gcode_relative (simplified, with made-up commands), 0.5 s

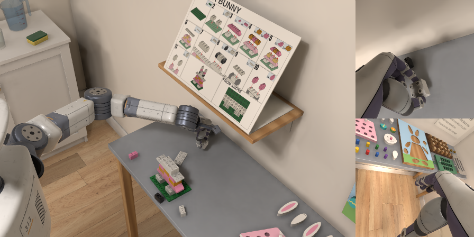R 444 -238 1027, 0 0 -100, 100 0 0, 96, tips 15 -12 123, 21 106 124, 4 106 125, -13 107 122, -28 104 102. L 609 479 854, 1 0 -100, -53 -85 -1, 15, tips 15 -23 124, 17 -64 125, 7 -44 67, -10 -40 59, -21 -40 54. Base. Camera 449 -612 1944, 4 75 -66, 100 -6 0

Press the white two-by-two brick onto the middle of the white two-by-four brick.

T2 G91 G1 X-79.0 Y-61.7 Z47.2 A0.2 B0.4 C-17.0 S0.8
T2 M100 (middle) 0.0 -1.0 -2.1
T2 M100 (ring) -0.9 -0.8 -0.6
T2 M100 (little) -0.3 -1.0 -2.2
